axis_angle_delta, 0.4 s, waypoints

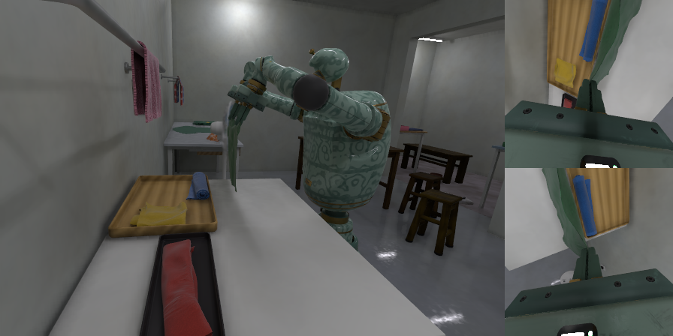R 492 -78 295, 43 2 -90, 90 0 43, 2. L 492 81 292, 42 -1 -91, -91 -1 -42, 2. Base. Camera 661 1030 386, -23 -94 -26, -97 22 6

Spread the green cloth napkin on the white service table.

right gripper: 0.4
left position: 0.0 0.0 0.0; gripper: 0.4
base: 0.0 0.0 0.0
